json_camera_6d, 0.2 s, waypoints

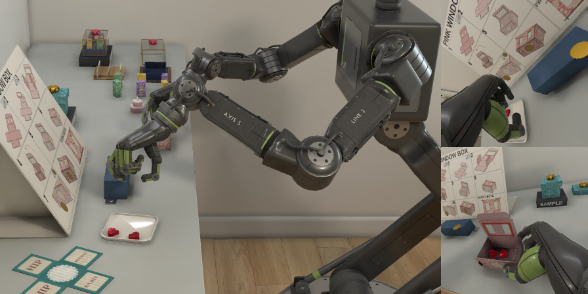R -150 -56 1879, -4 90 -44, -100 -5 -1, 31, tips 15 20 124, 15 88 125, 6 45 63, -10 43 56, -22 42 51. L -179 76 1522, -6 99 8, 98 4 20, 16, tips 17 -25 106, 17 -69 108, 6 -43 74, -10 -40 66, -22 -39 60. Base. Camera 1576, 4 -91 -41
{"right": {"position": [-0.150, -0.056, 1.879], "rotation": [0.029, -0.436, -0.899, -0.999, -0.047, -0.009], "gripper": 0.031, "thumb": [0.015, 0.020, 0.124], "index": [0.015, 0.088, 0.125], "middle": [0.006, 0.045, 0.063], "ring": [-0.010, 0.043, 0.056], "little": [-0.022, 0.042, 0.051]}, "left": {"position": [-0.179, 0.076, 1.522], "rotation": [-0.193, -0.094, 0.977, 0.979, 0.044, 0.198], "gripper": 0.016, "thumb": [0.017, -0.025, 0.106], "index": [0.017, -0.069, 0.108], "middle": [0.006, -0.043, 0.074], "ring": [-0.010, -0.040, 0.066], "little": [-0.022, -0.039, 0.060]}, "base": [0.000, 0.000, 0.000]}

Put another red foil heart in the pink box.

{"right": {"position": [-0.150, -0.056, 1.880], "rotation": [0.028, -0.437, -0.899, -0.999, -0.046, -0.009], "gripper": 0.017, "thumb": [0.016, 0.030, 0.123], "index": [0.015, 0.080, 0.126], "middle": [0.006, 0.045, 0.063], "ring": [-0.010, 0.043, 0.055], "little": [-0.021, 0.041, 0.051]}, "left": {"position": [-0.187, 0.090, 1.498], "rotation": [-0.324, -0.112, 0.939, 0.946, -0.031, 0.322], "gripper": 0.016, "thumb": [0.017, -0.025, 0.106], "index": [0.017, -0.068, 0.108], "middle": [0.006, -0.043, 0.074], "ring": [-0.010, -0.040, 0.065], "little": [-0.022, -0.039, 0.059]}, "base": [0.000, 0.000, 0.000]}
